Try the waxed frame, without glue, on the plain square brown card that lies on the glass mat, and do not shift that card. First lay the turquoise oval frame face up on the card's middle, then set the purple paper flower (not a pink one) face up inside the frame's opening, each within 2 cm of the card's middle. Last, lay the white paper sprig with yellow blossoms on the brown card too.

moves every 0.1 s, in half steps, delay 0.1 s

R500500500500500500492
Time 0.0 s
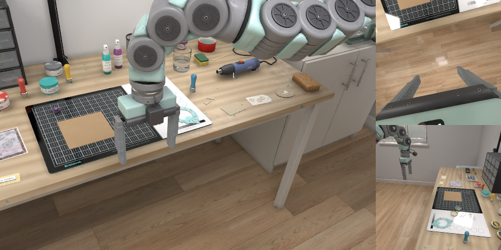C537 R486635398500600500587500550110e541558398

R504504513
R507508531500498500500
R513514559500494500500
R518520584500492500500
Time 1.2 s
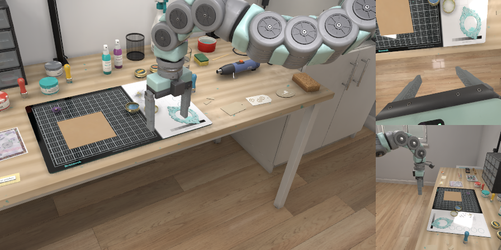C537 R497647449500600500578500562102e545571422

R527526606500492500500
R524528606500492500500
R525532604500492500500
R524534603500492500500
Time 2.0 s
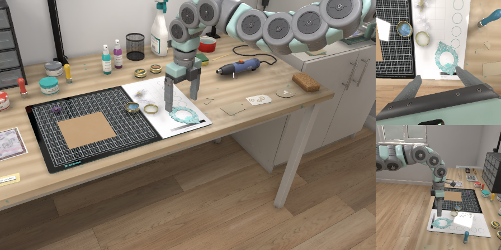C537 R507663493501600500571500570102e548580457

R516556562501498501500
R507554534501498501500
R501544510
R500528503
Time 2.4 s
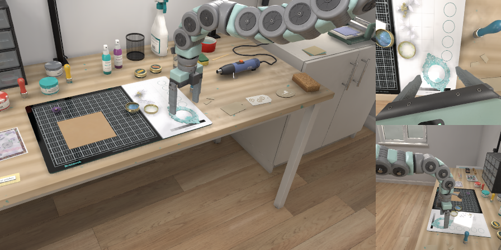C537 R510673502501600500570500571102e549582468

R499512499
hold
hold
hold
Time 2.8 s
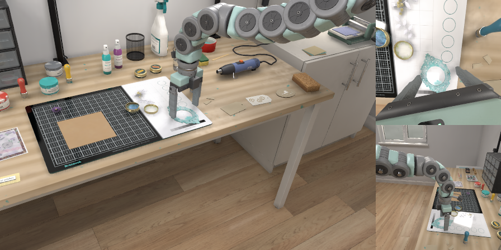C537 R510676502500600500570500571102e550583469

R497498494500496500500
R498498489500490500500
R498504486500486500500
R501512486500486500497
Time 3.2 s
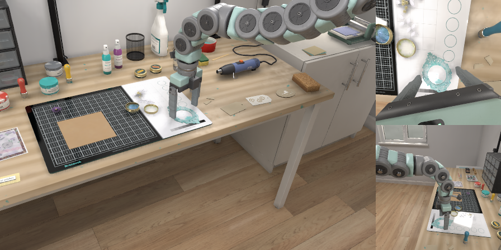C537 R509676500500600500566500575102e550583468

R499518490
R500518494
R500510500
hold
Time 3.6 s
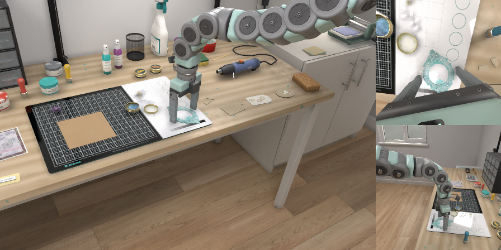C537 R509679499500600500563500578099e550584467

R501504499500500500488
hold
hold
hold
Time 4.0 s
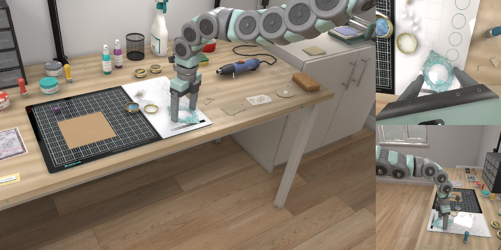C537 R509679499500600500563500578090e550584467

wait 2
R500488497
R499472499500502500500
R494460500500512500500
R494460500500520500500
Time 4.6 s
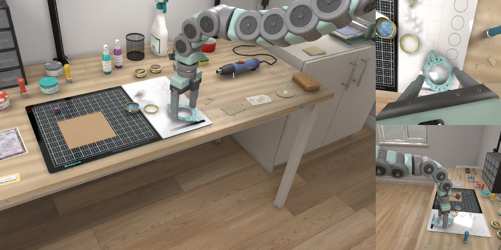C537 R509674499500600500566500576090e550583465

R494472497500524500500
R492484500500526500500
R492492500499524499500
R493496498499524499500
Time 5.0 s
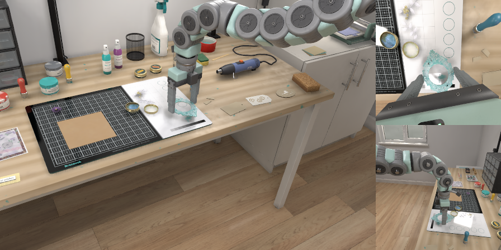C537 R507670498500600500578500563090e548581464

R493498498500522500500
R493500498500522500500
R494500500500518500500
R497500500500512500500
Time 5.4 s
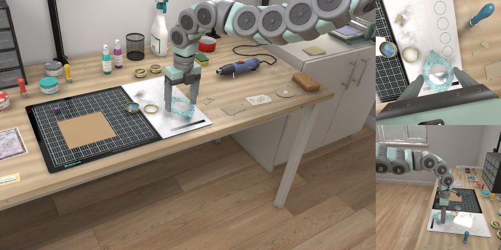C537 R506669498500600500587500550090e547581465

R499500499500506500500
hold
R500500500
hold
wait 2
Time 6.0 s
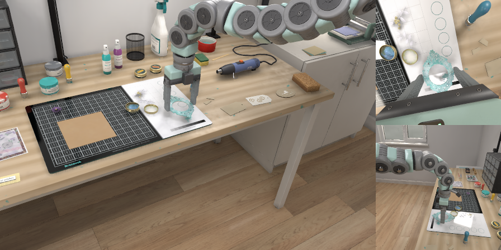C537 R506669498500600500588500547090e547581465

B501503500
B503510501
B506521502
B509533502
B512543503
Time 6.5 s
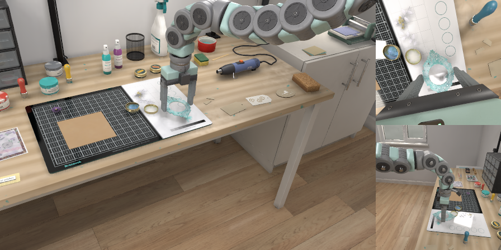C537 R500669496500600500588500548090e539581462

B515551504
B517557504
B517561504
B517563505
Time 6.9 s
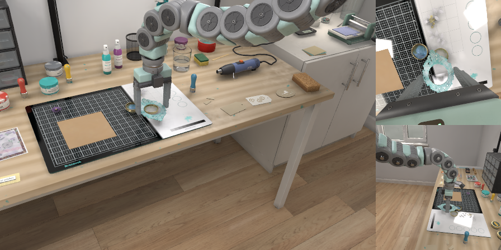C537 R475669489500600500587500549090e513581455

B517562505
B517559504
B516554504
B514547504
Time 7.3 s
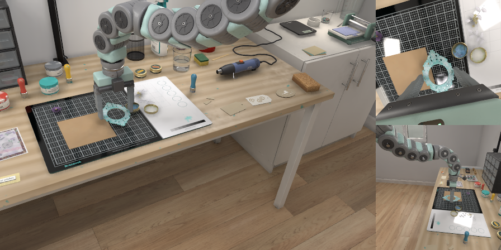C537 R450669481500600500587500550090e492581448

B511539503
B508529502
B505518501
B502507500
